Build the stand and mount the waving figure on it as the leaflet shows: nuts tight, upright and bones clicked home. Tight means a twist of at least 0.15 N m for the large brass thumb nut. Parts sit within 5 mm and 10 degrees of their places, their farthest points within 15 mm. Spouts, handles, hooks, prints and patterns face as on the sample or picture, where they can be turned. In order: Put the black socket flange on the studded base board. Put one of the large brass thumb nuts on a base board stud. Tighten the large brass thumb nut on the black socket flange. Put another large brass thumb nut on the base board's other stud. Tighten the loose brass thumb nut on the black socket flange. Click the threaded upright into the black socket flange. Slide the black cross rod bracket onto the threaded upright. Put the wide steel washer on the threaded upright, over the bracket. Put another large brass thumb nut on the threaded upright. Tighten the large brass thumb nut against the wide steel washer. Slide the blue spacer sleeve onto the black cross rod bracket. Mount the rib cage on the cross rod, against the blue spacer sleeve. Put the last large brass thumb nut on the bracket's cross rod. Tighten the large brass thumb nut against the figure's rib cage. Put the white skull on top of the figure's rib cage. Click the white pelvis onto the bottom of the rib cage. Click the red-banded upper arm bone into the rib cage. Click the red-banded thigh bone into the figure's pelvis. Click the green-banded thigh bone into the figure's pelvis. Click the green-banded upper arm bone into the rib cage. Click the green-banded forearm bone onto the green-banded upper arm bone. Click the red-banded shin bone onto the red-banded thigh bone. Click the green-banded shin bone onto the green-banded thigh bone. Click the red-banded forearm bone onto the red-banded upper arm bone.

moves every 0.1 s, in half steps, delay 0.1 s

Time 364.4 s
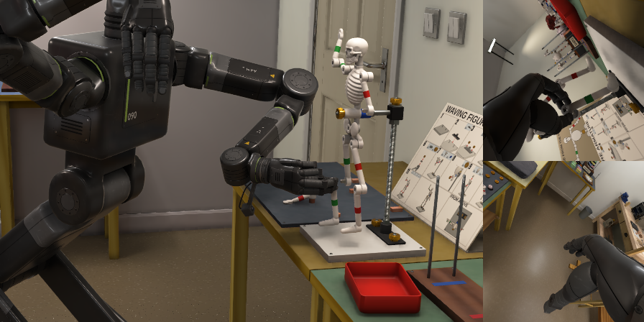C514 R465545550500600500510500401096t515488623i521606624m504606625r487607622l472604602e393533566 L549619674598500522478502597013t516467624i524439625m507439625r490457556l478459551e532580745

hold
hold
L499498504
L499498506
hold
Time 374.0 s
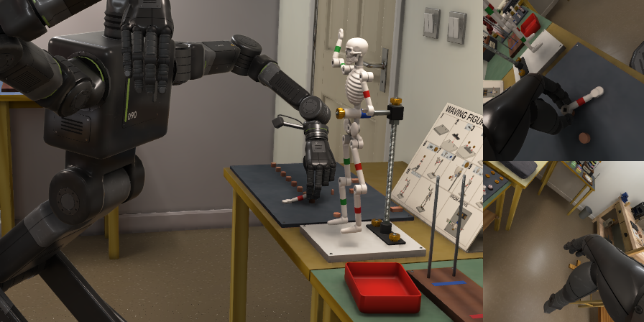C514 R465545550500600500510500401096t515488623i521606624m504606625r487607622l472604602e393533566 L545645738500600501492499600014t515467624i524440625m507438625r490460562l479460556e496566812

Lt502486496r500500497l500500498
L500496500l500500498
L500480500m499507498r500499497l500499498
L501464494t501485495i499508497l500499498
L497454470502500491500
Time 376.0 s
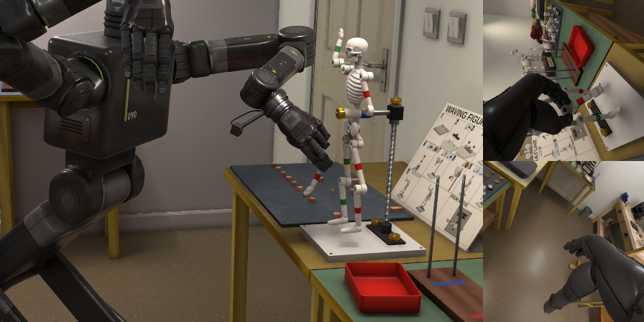C514 R465545550500600500510500401096t515488623i521606624m504606625r487607622l472604602e393533566 L544604667573566516474505597013t515467624i523439625m507438625r490457556l478458551e533553751

L509436449487490450500e503490413
L512434454485490450500e497484419
L514434460485490450500e492486424
L513434466485488450500e491488432
L511444475486488454500e491490442
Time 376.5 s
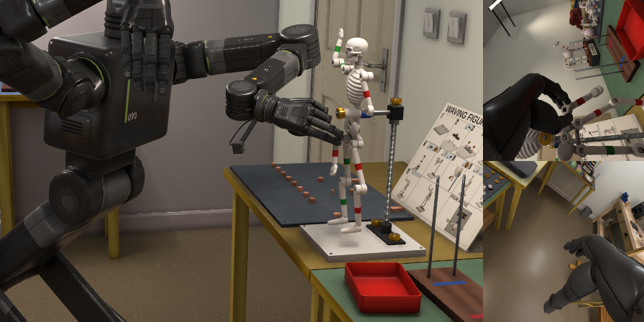C514 R465545550500600500510500401096t515488623i521606624m504606625r487607622l472604602e393533566 L548586653594531517473530592013t515467624i523439625m507438625r490457556l478458551e532550731

L512450481487490458500
L513460487490492463500
L515470495492492471500
L519480502494494483500
L524490507498498492500
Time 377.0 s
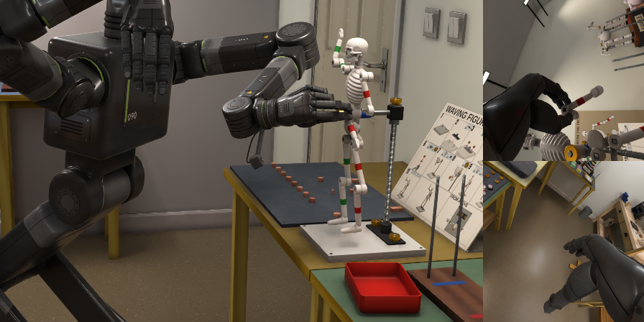C514 R465545550500600500510500401096t515488623i521606624m504606625r487607622l472604602e393533566 L552574649597502524478547585013t515467624i523439625m507438625r490457556l478458551e530549723

L518496506
L507498505
hold
Lm499509496
hold
hold
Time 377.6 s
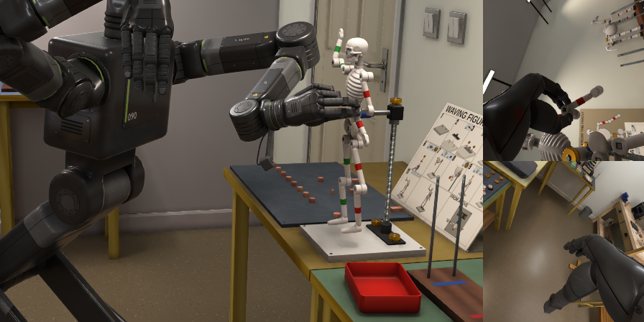C514 R465545550500600500510500401096t515488623i521606624m504606625r487607622l472604602e393533566 L555574650597500524479547585013t515467624i523439625m506438625r490457556l478458551e530549724

L499498506
L497498507
L497498507
hold
hold
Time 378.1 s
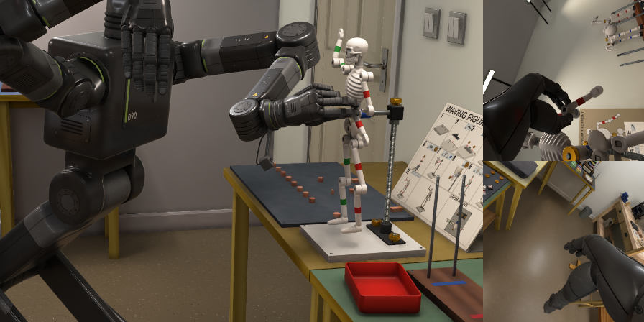C514 R465545550500600500510500401096t515488623i521606624m504606625r487607622l472604602e393533566 L555574650597500524479547585013t515467624i523439625m506438625r490457556l478458551e530549725

hold
L500498502
L503498503504498499500
L507500505
L509498504
L510498506
L510498506
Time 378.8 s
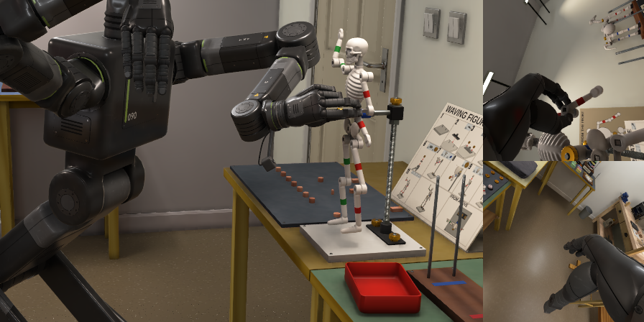C514 R465545550500600500510500401096t515488623i521606624m504606625r487607622l472604602e393533566 L556574651597499525478546586013t515467624i523439625m506438625r490457556l478458551e531549725

L510498506e498492500
L509498504502500500500e498492498
L509498504
hold
hold
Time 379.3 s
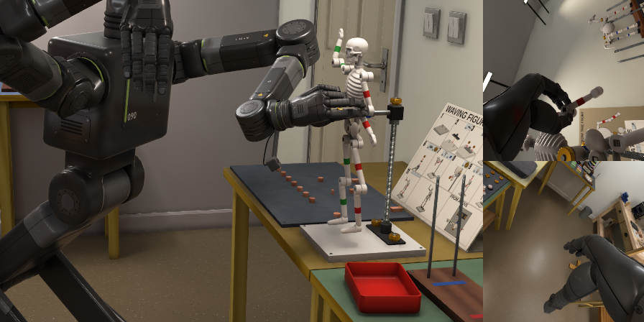C514 R465545550500600500510500401096t515488623i521606624m504606625r487607622l472604602e393533566 L559574651597499525478545587013t515467624i523439625m506439625r490457556l478458551e531548726

hold
hold
L501496504494500501500
L503496505492502502500
L508498507494502501500
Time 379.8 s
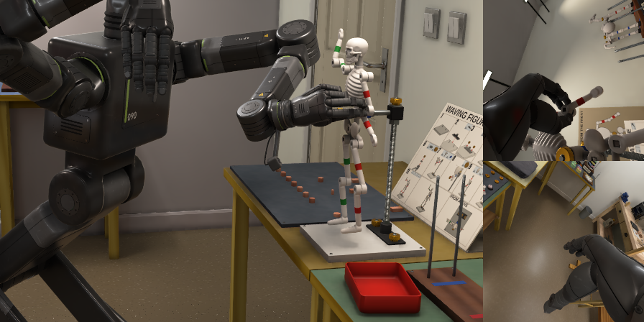C514 R465545550500600500510500401096t515488623i521606624m504606625r487607622l472604602e393533566 L559574651597500524478547585013t515467624i523439625m506439625r490457556l478458551e531548727

L511498506
hold
hold
hold
hold
L514498507t502482494
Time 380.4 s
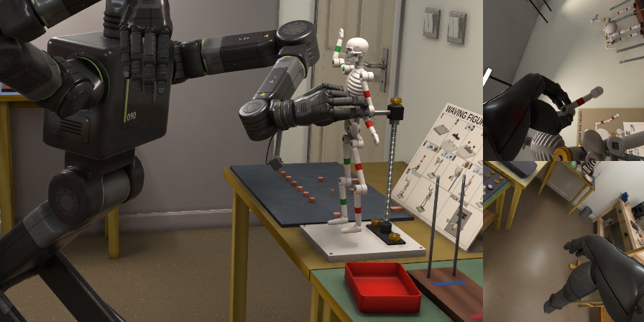C514 R465545550500600500510500401096t515488623i521606624m504606625r487607622l472604602e393533566 L560574651597501524479548585013t515467624i523440625m506439625r490457556l478458551e531548728

L518498508498498500500t502481494i499509497
L518498508
hold
hold
L503500505
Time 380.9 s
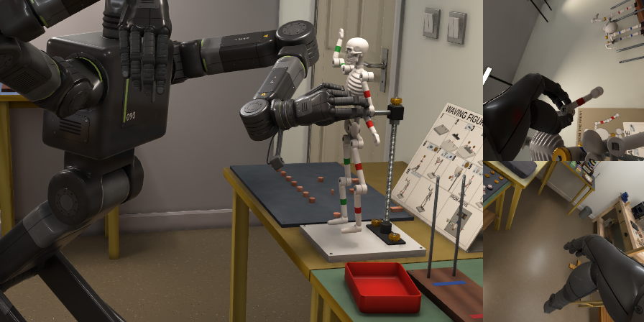C514 R464545550500600500510500401096t515488623i521606624m504606625r487607622l472604602e393533566 L560574652597501524479549585012t515467624i524440625m506439624r490457556l478458551e531549728

L492500502
L494500501
L496498501
hold
hold
